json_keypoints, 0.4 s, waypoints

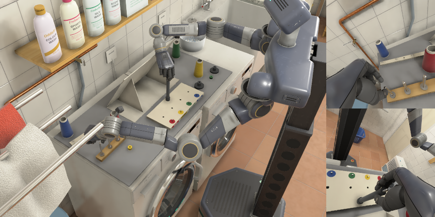R 535 -57 184, -1 1 -100, -72 69 1, 8, tips 15 36 124, 24 58 125, 5 61 125, -10 40 63, -21 39 57. L 677 405 133, 4 -21 -98, -100 4 -5, 8, tips 15 -30 124, 15 -63 126, 6 -44 74, -10 -41 66, -21 -39 60. Base. Camera 68 1162 1229, 27 -66 -70, -93 -38 0
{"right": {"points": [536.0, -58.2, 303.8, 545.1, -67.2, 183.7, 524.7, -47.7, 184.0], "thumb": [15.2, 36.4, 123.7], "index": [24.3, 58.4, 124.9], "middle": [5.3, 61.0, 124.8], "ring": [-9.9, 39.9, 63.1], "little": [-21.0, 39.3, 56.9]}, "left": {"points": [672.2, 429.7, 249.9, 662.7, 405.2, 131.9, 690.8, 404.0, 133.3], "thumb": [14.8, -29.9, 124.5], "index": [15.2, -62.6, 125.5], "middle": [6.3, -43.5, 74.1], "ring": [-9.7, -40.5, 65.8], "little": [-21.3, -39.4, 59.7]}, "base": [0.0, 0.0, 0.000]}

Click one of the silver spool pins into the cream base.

{"right": {"points": [535.2, -57.2, 304.2, 538.4, -66.2, 184.1, 530.3, -48.0, 184.2], "thumb": [18.0, 60.8, 112.9], "index": [20.9, 44.8, 120.1], "middle": [5.5, 47.1, 118.9], "ring": [-9.9, 39.9, 59.6], "little": [-20.8, 39.3, 54.2]}, "left": {"points": [672.1, 429.9, 249.9, 662.7, 405.5, 132.0, 690.5, 404.3, 133.3], "thumb": [14.7, -29.8, 124.5], "index": [15.0, -62.9, 125.5], "middle": [6.2, -43.5, 74.0], "ring": [-9.7, -40.6, 65.9], "little": [-21.1, -39.4, 59.8]}}
